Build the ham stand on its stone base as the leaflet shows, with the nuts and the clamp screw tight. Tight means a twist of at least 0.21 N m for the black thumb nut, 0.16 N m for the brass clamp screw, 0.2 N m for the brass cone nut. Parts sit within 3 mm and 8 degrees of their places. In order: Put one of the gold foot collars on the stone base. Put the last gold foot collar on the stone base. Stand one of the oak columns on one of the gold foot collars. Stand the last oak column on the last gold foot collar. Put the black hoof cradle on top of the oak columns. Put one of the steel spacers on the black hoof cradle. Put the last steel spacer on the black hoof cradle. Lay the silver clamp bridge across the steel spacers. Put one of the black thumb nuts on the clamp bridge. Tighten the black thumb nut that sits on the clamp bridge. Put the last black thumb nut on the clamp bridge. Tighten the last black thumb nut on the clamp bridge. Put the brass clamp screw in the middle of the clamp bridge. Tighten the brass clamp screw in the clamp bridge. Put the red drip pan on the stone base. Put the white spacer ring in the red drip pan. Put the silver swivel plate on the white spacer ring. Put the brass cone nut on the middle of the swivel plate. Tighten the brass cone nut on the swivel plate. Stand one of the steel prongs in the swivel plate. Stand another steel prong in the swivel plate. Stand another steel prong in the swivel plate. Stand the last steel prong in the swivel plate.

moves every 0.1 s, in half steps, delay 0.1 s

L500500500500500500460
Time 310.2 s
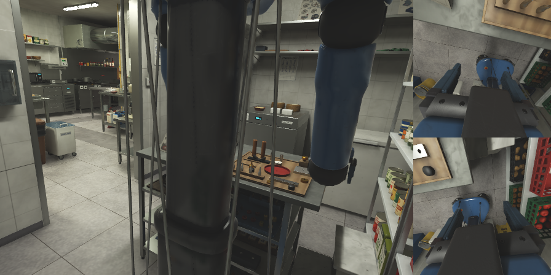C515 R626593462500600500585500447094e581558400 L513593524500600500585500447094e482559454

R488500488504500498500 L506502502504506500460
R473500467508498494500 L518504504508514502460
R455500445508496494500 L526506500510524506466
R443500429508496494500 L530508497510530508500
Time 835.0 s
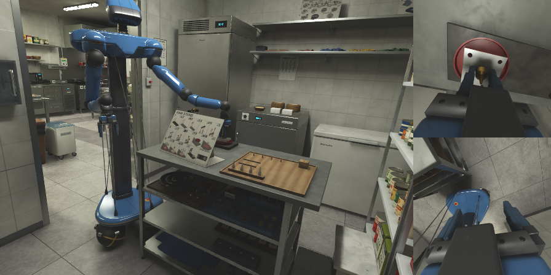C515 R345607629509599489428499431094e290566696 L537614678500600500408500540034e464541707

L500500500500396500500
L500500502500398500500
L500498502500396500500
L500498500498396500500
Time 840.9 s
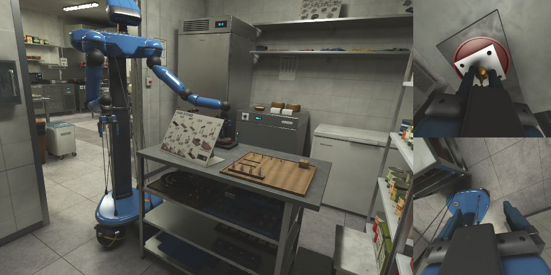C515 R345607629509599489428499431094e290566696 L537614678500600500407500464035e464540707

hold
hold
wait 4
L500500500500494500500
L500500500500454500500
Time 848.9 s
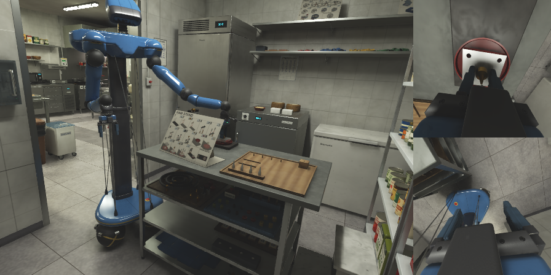C515 R345607629509599489428499431094e290566696 L537614678500600500556500583034e464540707

hold
hold
hold
hold
hold
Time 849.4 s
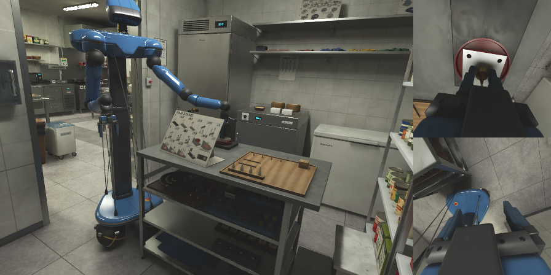C515 R345607629509599489428499431094e290566696 L537614678500600500556500583031e464541707

hold
L500500500500524500500
L500500500500568500500
L500500500500600500500
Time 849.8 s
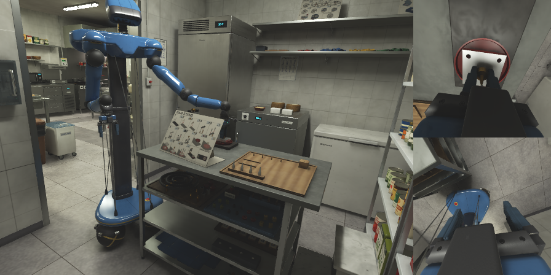C515 R345607629509599489428499431094e290566696 L537614678500600500561500579025e464540707

L500500500500610500500
L500500500500612500500
L498500500500610500500
L498500500500610500500
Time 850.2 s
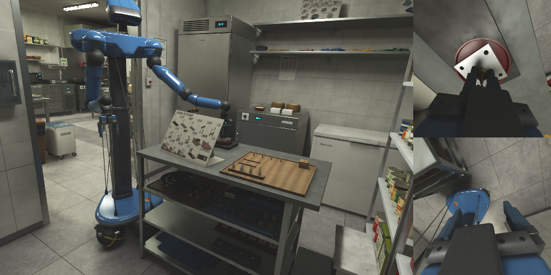C515 R345607629509599489428499431094e290566696 L537614678500600500599500512025e464540707

L498500500500612500500
L498500500500612500500
L498500500500610500500
L498500500500610500500
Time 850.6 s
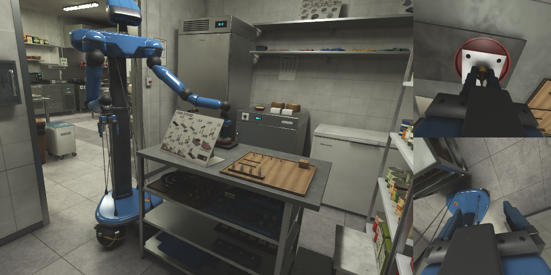C515 R345607629509599489428499431094e290566696 L537614678500600500576500435026e464540707

L498500500500612500500
L498500502500612498500
L500500502500610498500
L500500502500610500500
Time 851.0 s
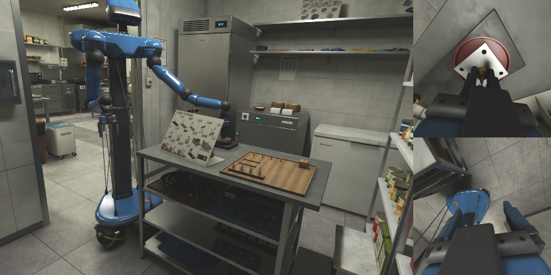C515 R345607629509599489428499431094e290566696 L537614678500600500504500400026e464541707

L500500500500610500500
L502500500500610500500
L500500500502610500500
L500500500500612500500
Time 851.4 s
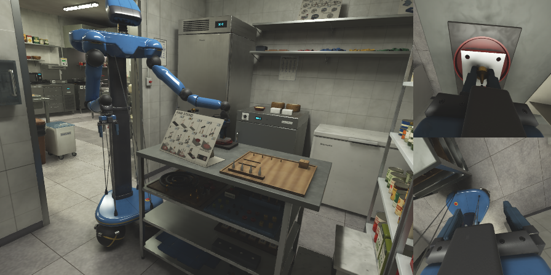C515 R345607629509599489428499431094e290566696 L537614678500600500429500429026e464540707

L500500500500612500500
L498498500500610500500
L498500500500610500500
L498500500500612500500
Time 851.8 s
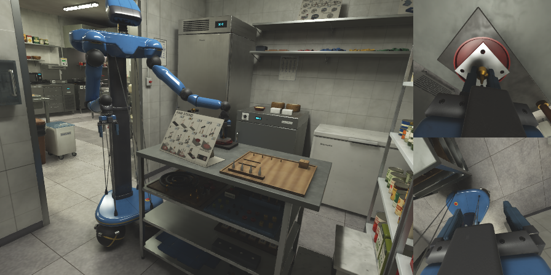C515 R345607629509599489428499431094e290566696 L537614678500600500400500504026e464540707

L498500500500612498500
L498500498500610500500
L498500500500612500500
L498500500500612500500
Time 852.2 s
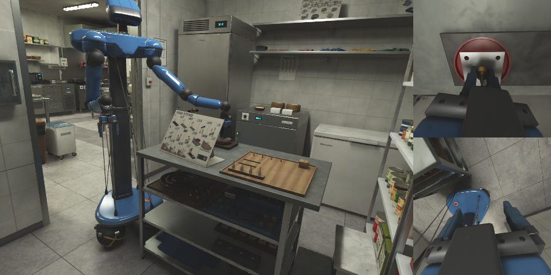C515 R345607629509599489428499431094e290566696 L537615678500600500436500577026e464540707

L498500502500610500500
L500500502500586500500
L500500502500542498500
hold
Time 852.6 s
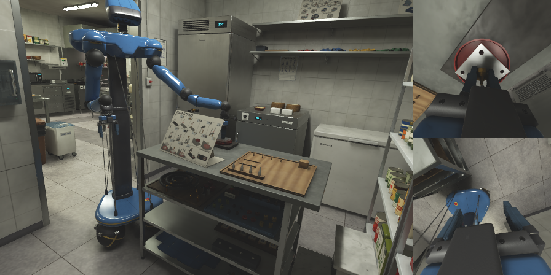C515 R345607629509599489428499431094e290566696 L537615678500600500506500600025e464540707

hold
L500500500500502500510
L500500500500502500509
hold
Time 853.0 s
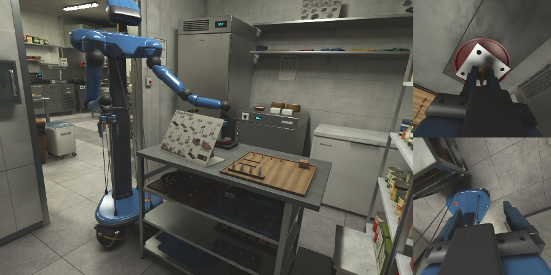C515 R345607629509599489428499431094e290566696 L537615678500600500511500599025e464541707

hold
hold
L500498500
hold
hold
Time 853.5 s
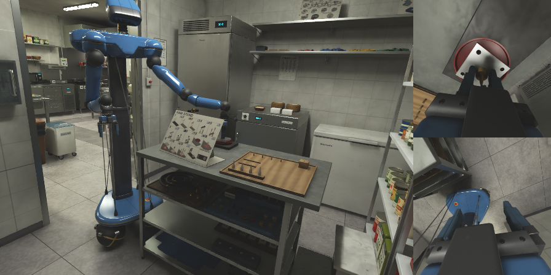C515 R345607629509599489428499431094e290566696 L537615678500600500511500599034e464541707

hold
L500472500
L500442500500498500500
L498426494500494500500
L498420486500490500500
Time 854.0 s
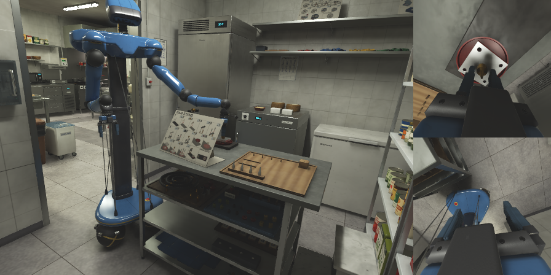C515 R345607629509599489428499431094e290566696 L537608678501600500511500599034e463542708

L499424472498480498500
L497436460498468496500
L497442454498464496500
L497442454496464496500
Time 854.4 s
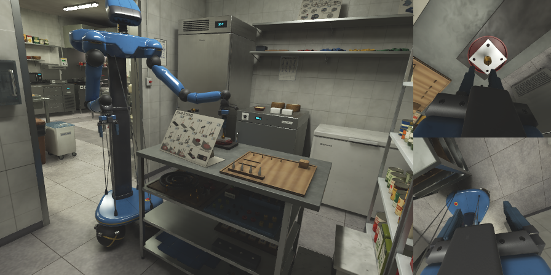C515 R345607629509599489428499431094e290566696 L537592672503600499495501600034e462541705

L497440454494464494500
L499440454494464494500
L497442454494466496500
L497440454494466496500
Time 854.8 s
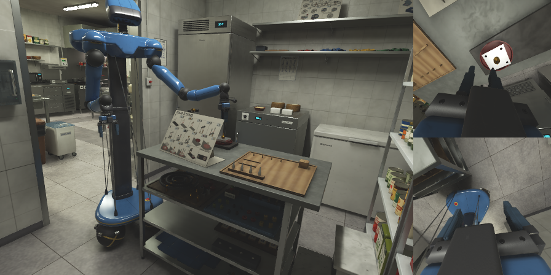C515 R345607629509599489428499431094e290566696 L536579662508600497468506595034e462538700

L497440454494464498500
L499442454492464498500
L497442454492466498500
L497440456492466498500
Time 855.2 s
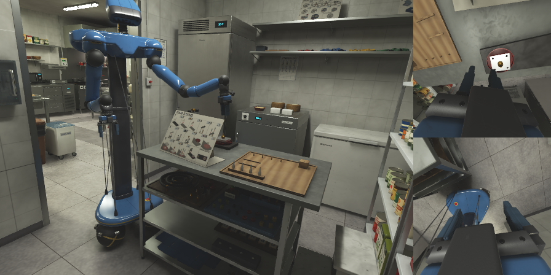C515 R345607629509599489428499431094e290566696 L536566651512599494444511582034e464533694

L497440454490464498500
L497442454490464498500
L495442456490466498500
L495444458490468498500
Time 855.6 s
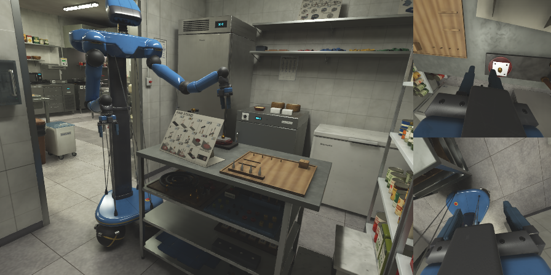C515 R345607629509599489428499431094e290566696 L535553641515598491424517563034e465525688

L497454466492474500500
L498466474494480500500
L500482486
hold
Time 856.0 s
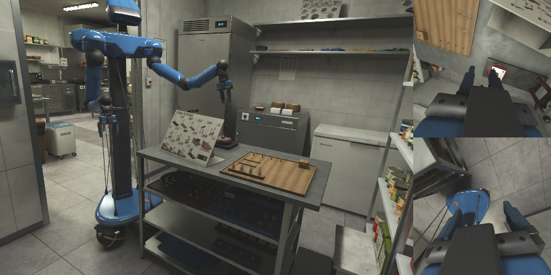C515 R345607629509599489428499431094e290566696 L534543633518598489413521545034e465519684

hold
hold
hold
B501498501
B502492502
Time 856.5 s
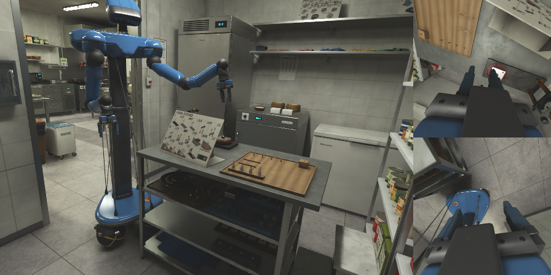C515 R345607629509599489428499431094e290566696 L534543633518598488413522544034e465518683

B504484505
B507475508
B510468510
B512460512
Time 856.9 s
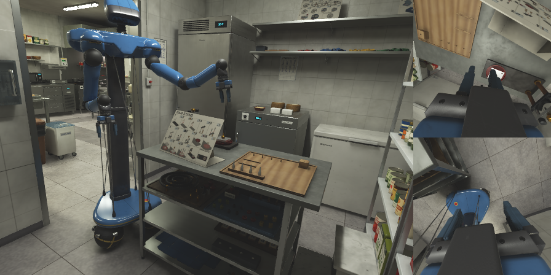C515 R343607624509599488429498430094e286566689 L532543631518598488412522543034e462518680

B514454514
B515448517
B517444518
B518440519
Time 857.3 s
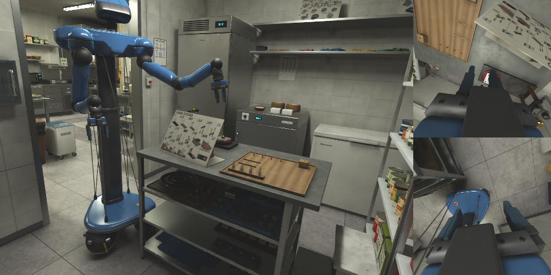C515 R335607606510599489432499427094e276566669 L524543621519598489411522539034e452518667

B519437520
B519435521
B520434521
B520434521
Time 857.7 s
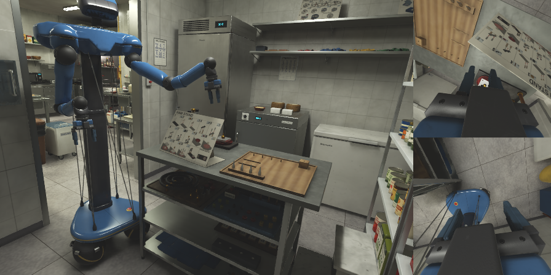C515 R326607582511599490437499423094e263566641 L513542608520598491408522534034e439518650

B519436520
B518439519
B517443518
B516447517
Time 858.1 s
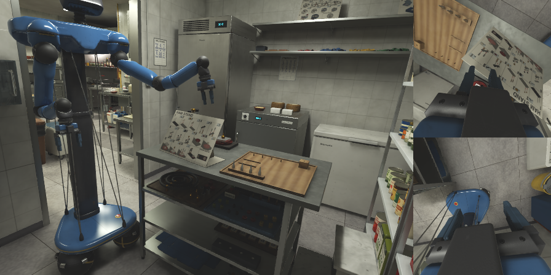C515 R318607555511599491442499419094e252566611 L503542594520598492406522528034e426518631

B514453515
B512459513
B510467511
B508474508
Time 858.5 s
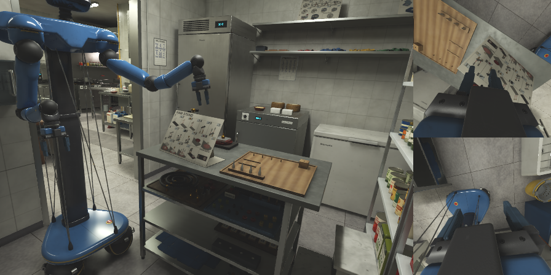C515 R313607536512599491446499416094e244566589 L497542583521598493405522523034e418518617

B505482505
B502491503
B501497502
B503499502
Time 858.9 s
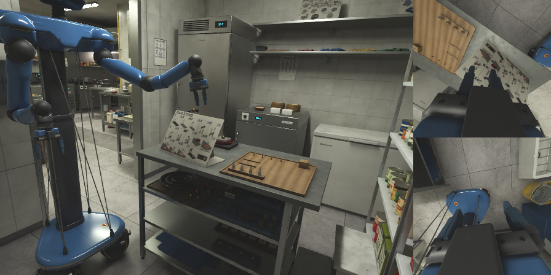C515 R312608528512599492447499415094e242566580 L494543578521598494405522522034e415518611

B506497504
B509494507
B512491510
B515490512
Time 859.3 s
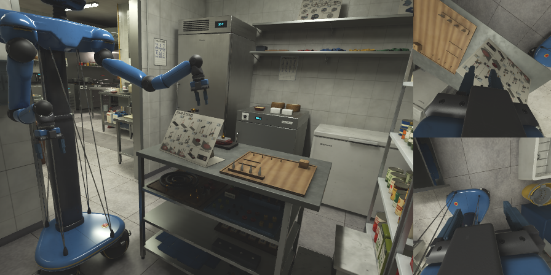C515 R314607527512599491448499414094e243566577 L496542580521598493405522520034e416518610

B517488513
B520486516
B523485519
B526484520
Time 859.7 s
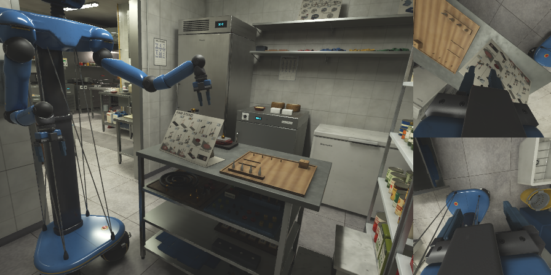C515 R320607519512599492452499412094e248566566 L500542579521598494404522516034e419518607

B527482521
B529481523
B532479526
B534478527
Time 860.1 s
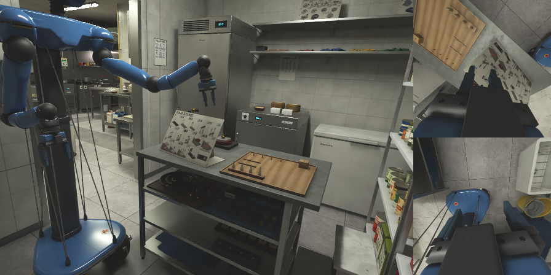C515 R332607508513599493458499409094e256566550 L507543580521598496403522510034e424518602

B535477527
B536477528
B537477530
B538476530
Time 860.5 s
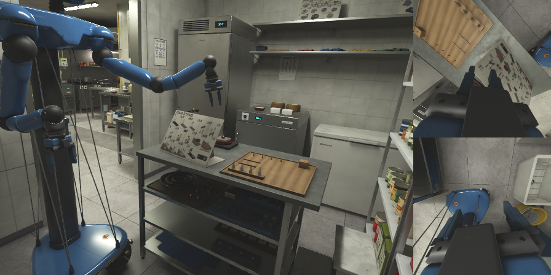C515 R347607495514599494466499406094e268566530 L516542581522598498402522502034e432518596

B538475530
B539475531
B539475531
B538475530
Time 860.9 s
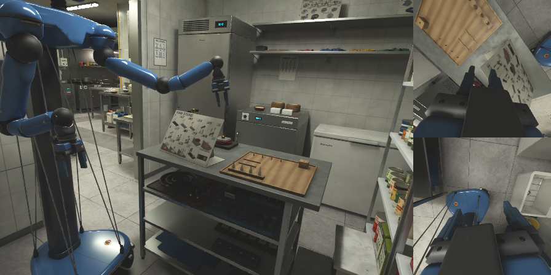C515 R366607482514599495475499403094e284566510 L525542584522598500403522492034e440518591

B538475530
B537476529
B536477529
B535478528
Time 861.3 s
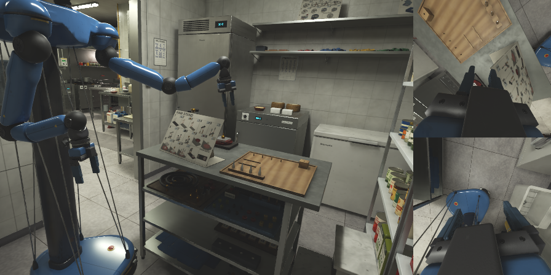C515 R385607471514599497484499401094e301566491 L534543587522598502404522483034e449518587

B534478527
B532479525
B530480524
B528481522
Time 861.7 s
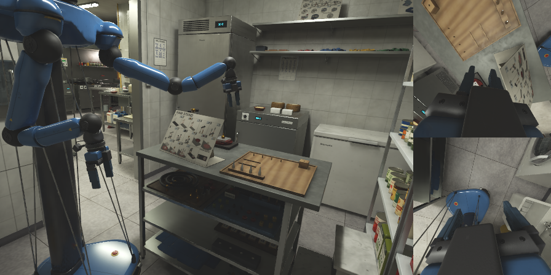C515 R403607463515599498492499400094e317566476 L542543591521598504405522476034e457518583

B526483521
B524485519
B521486516
B518488514
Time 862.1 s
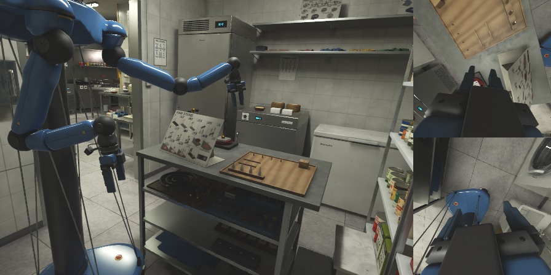C515 R418607457515599499498499400094e331566465 L548543594521598505407522469034e464518581

B515490513
B513491510
B510493507
B507496505
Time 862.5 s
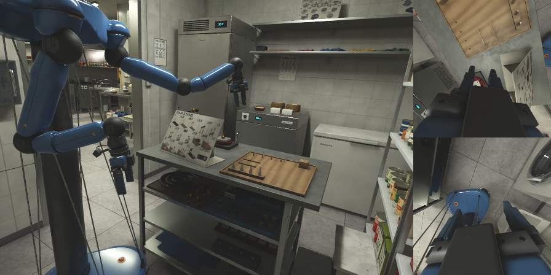C515 R427607454515599499502499400094e340566459 L552543597521598506409522466034e468518580

B503498504
hold
hold
hold
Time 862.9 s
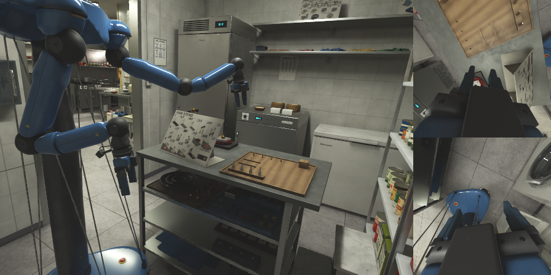C515 R429607454515599500503499400094e342566457 L553543598521598506409522465034e469518580

hold
hold
hold
hold
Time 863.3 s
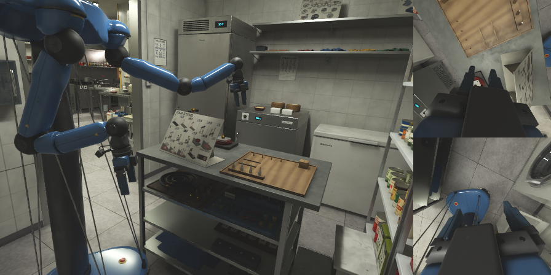C515 R429607454515599499503499400094e342566458 L552542598521598506409522465034e468518580

hold
hold
hold
hold
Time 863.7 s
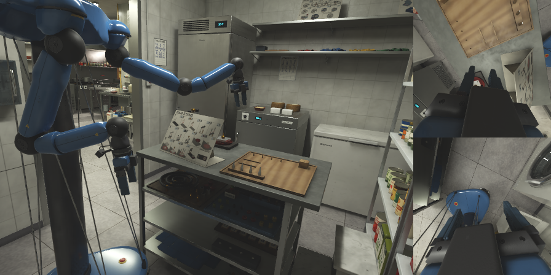C515 R429607454515599499503499400094e342566458 L552543598521598506409522465034e469518580

hold
L498516488498492498496
L494534476496482496500
L493548466494474494500
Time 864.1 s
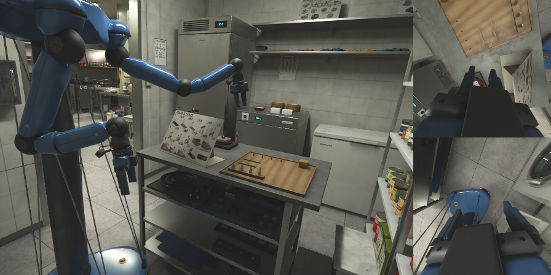C515 R429607454515599499503499400094e342566458 L552545596522597506411522461034e468520580

L491556460492470492500
L491562456490468492500
L491562456490466492500
L491562456490466492500
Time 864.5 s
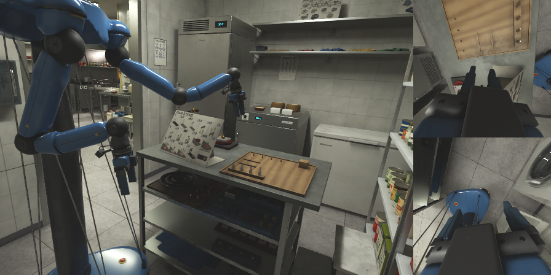C515 R429607454515599499503499400094e342566458 L550558587526596505424524440030e463531575

L491562456488468492500
L491562456488468492500
L489560458488468492500
L489560456488470492500
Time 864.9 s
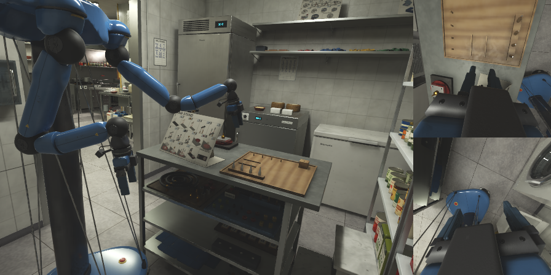C515 R429607454515599499503499400094e342566458 L548572577530595505443522421030e456542570

L489562456486470494500
L491562456486468494500
L491560458486468494500
L489560456484470494500
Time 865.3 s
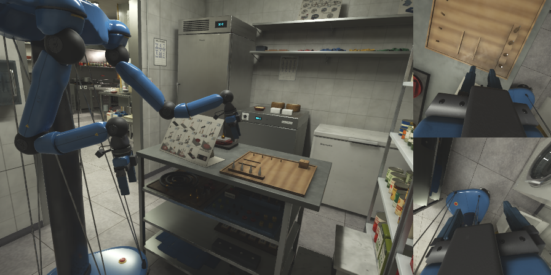C515 R429607454515599499503499400094e342566458 L546585568535594503465516408030e449550565

L489560458484470492500
L491560458486472494500
L493558462486474494500
L493554468488478496500
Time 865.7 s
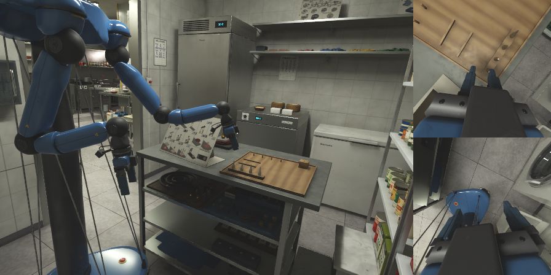C515 R429607454515599499503499400094e342566458 L544599558539592501488506401030e443555562

L494548476490482496500
L496536486494490498500
L496526494
L500512500
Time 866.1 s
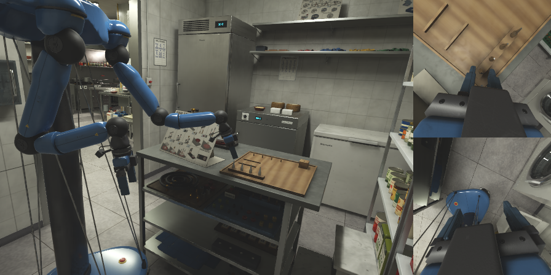C515 R429607454515599499503499400094e342566458 L543608554540591500499500400030e439558560

hold
L500498500
hold
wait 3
L502518500
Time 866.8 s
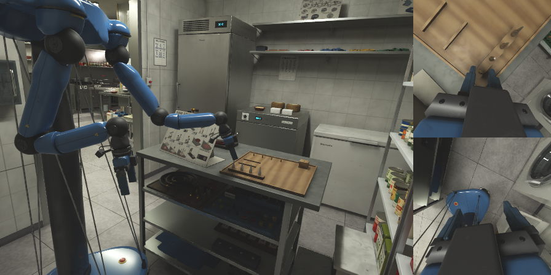C515 R429607454515599499503499400094e342566458 L543609554540591500498500400030e439558560

L502536498
L502540498
L502538500498500498500
L500536500
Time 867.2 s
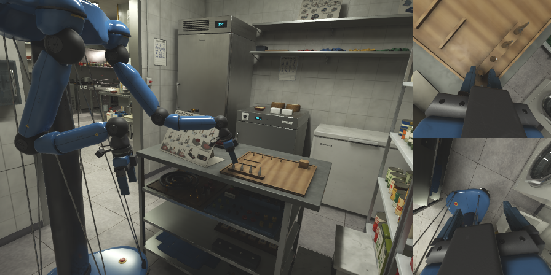C515 R429607454515599499503499400094e342566458 L543616554540592500498500400030e440557560

L498532500500500500500
L498518500
hold
hold
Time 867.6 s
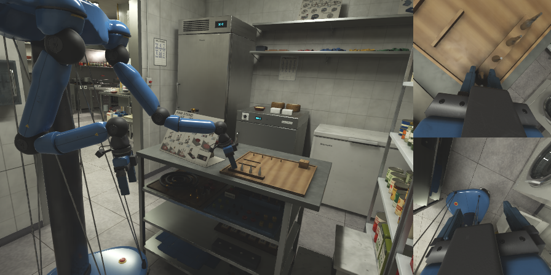C515 R429607454515599499503499400094e342566458 L543622554541591499498500400030e440557560

hold
L500498500500500500470
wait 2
L500500500
hold
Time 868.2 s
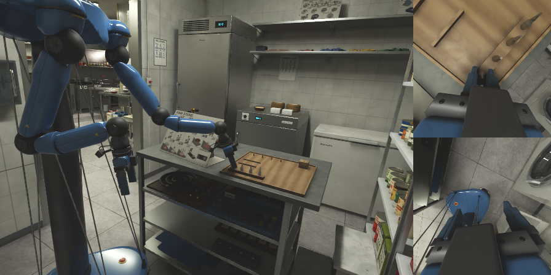C515 R429607454515599499503499400094e342566458 L543622554541591499498500400016e440557560

hold
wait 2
L500476500
L504448504
L514430516500498500500
